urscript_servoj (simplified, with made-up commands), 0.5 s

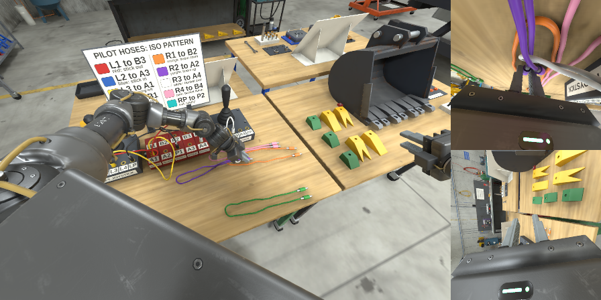R joints 79 65 -88 116 -20 -28 -20, 634 -302 306, 83 35 -44, -20 -56 -81, 27. L joints 65 36 -101 87 -26 -7 69, 575 140 18, 29 -54 -79, 88 48 0, 13. Torso joints 804. Base. Head 25 53. Camera 117 31 692, 54 26 -80, 42 -91 0
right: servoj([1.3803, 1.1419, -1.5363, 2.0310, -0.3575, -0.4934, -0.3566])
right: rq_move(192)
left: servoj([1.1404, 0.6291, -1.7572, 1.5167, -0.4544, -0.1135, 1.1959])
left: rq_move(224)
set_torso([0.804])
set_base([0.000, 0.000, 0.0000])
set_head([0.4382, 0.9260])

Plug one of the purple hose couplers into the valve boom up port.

right: servoj([1.3776, 1.1422, -1.5370, 2.0286, -0.3536, -0.4916, -0.3597])
left: servoj([1.2317, 0.5534, -1.7992, 1.4966, -0.5233, 0.0088, 1.1357])
left: rq_move(255)
set_head([0.4371, 0.9260])
